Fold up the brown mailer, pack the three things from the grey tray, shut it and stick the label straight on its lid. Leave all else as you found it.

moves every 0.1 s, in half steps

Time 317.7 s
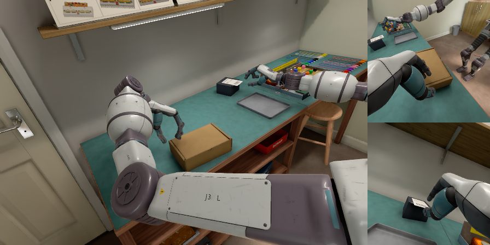C534 R582631543438560551470422554011t521535653i523580655m508554593e711614425 L471626415510592463412491454042t521473653i530411655m506410654e468592322

R479544527513502516500
R476530525508502511500
R472512524
R472500524
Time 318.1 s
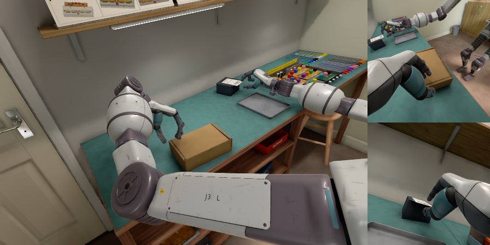C534 R577636548435553554475418551011t521535653i523580655m508554593e694631419 L471626415510592463412491454042t521473653i530411655m506410654e469592322

R474500522
R479500518
R482500514
hold
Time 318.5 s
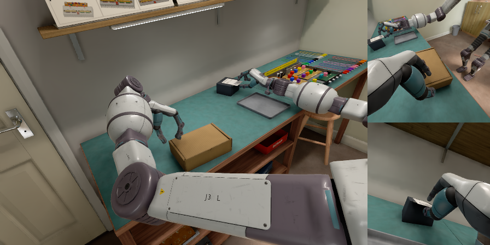C534 R573636551435553554475418551011t521535653i523580655m508554593e688631421 L471626415510592462412491454042t521473653i530411655m506410654e469592322

hold
hold
hold
hold
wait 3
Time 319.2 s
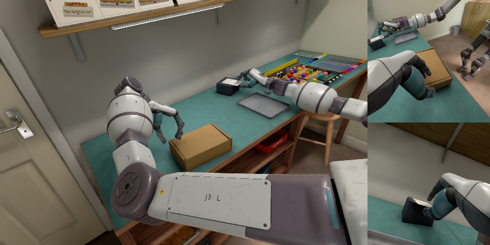C534 R573636551435553554475418551011t521535653i523580655m508554593e687631422 L471626415510592463412491454042t521473653i530411655m506410654e469592322

R500504502t500502500i500499500
R500506502t500505500i500496500
R498506502
R498506502t500504500i500496500
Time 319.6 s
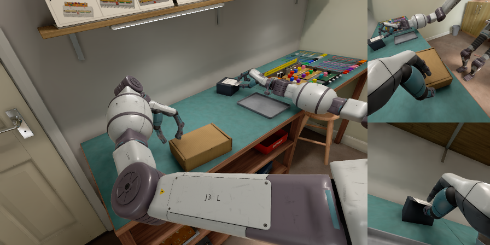C534 R573637552435553554475418551005t521540653i524577655m508554593e687631421 L471626415510592463412491454042t521473653i530411655m506410654e469592322

Rt500503500i501496500
Rt500503500i501496500
Rt500503500i501496500
Rt500504500i500496500
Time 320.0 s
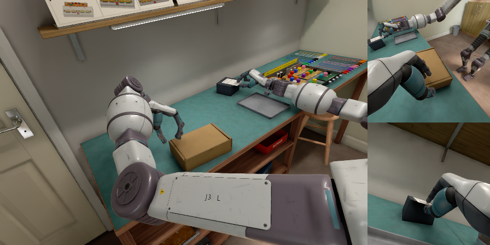C534 R573637552435553554475418551001t522543653i524573655m508554593e686632421 L471626415510592463412491454042t521473653i530411655m506410654e469592322

Ri500496500
Rt500504500i500496500
Rt500504500i501496500
Ri500498500
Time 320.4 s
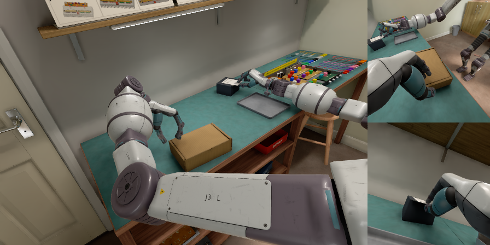C534 R573637552435553554475418551000t522546653i525569655m508554593e686632421 L471626415510592463412491454042t521473653i530411655m506410654e469592322

R500494500t500505500i500501500
R498486500t500501499i500498499
R498478500t500505498i501493498m500500498
R500472500t500507497i502488496m500499496
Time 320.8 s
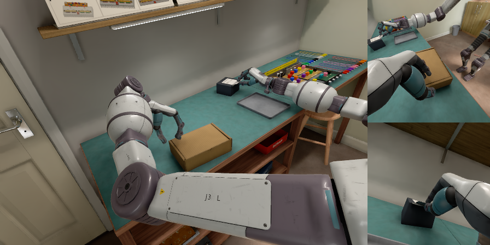C534 R572634552435553554475418551000t522549653i525567655m508554592e687630422 L471626415510592462412491454042t521473653i530411655m506410654e469592322

R505460495t501511496i502488496
R510450490m500500496
R514446487t502510497i501491497m500500496
R516444487m500500496
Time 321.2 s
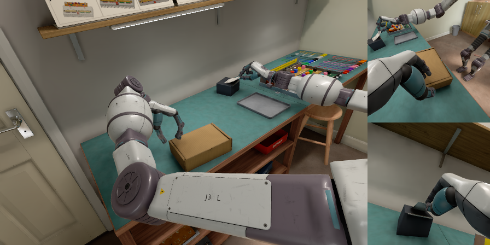C534 R575624550435553554475418551000t521550652i525565654m508554587e695624425 L471626415510592463412491454042t521473653i530411655m506410654e469592322

R526436476t502507498i501493498m500500496
R533432461t502509497i501492497m500500496
R520442437500502500500m500500496e576452495
R498462417500504500500t503509497m501500496e557472489
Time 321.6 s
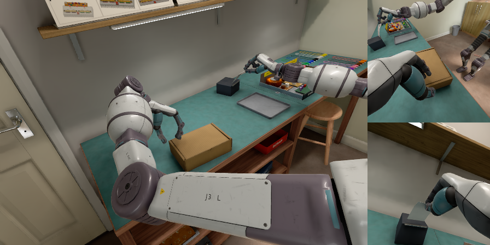C534 R580612542435553555476418551000t521550652i525565654m508554582e709613426 L471626415510592462412491454042t521473653i530411655m506410654e469592322

R475482407500504500500
R463494407500506500500m500501498
R459502408500506500500
R461500408500506500500
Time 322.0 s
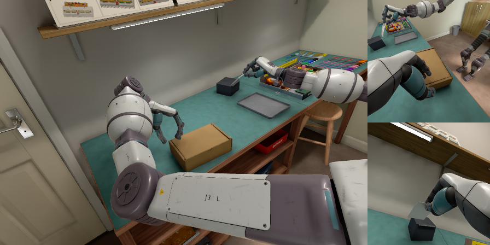C534 R573610520438553558478417552000t521550652i525565654m509555579e714615422 L471626415510592462412491454042t521473653i530411655m506410654e468592322

R463500406500506500500e495520487
R463500406500508500500e491522487
R461498406500508500500
R461500408500506500500
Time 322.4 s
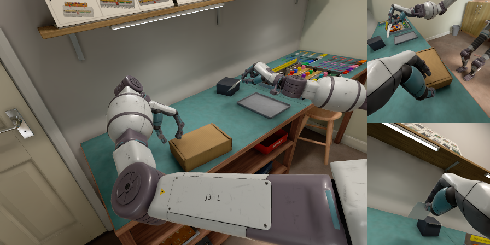C534 R565609501442553562482417553000t521550652i525565654m509555579e712621419 L471626415510592462412491454042t521473653i530411655m506410654e469592322

R461502406500506498500e471538486
R461500408500508500500e465540487
R461498408500508500500e458544484
R461500406500506500500e453548479
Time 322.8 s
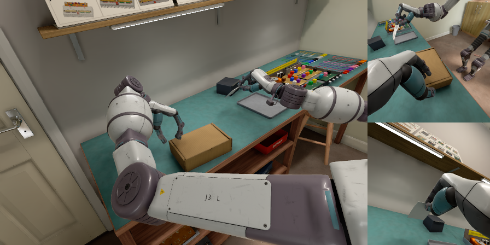C534 R557609481445553565484417554000t521550652i525565654m509555579e705630415 L471626415510592462412491454042t521473653i530411655m506410654e468592322

R461500406500506500500t503508498i501493498m500501499e446550476
R461502408500508500500t503509497i501492497e440550475
R458500411500508500500t504508498i501493498e431552473
R452500414500508500500t504509497i501492497e422554469
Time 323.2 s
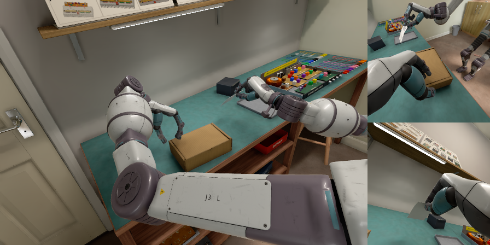C534 R549609461448553568488417555000t521550652i525565655m509556578e693640410 L471626415510592462412491454042t521473653i530411655m506410654e468592322

R444504415500508498500t504510497e412554467
R437506421500508498500t503508497i501493497e405550464
R429508429500506500500t503505499i500497499e399544463
R423508434500506500500t503503499i500498499m500500501e396538462
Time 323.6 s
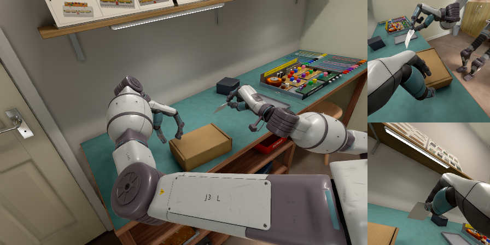C534 R535610445452553570490417556000t521550652i525566654m509556578e673651402 L471626415510592462412491454042t521473653i530411655m506410654e468592322

R422510436500508500500m500500502e394534460
R422510438500508500500m500499502e396528458
R420510439498506500500m500499502e400522457
R420510439498506500500t503504499i501496499e402516457
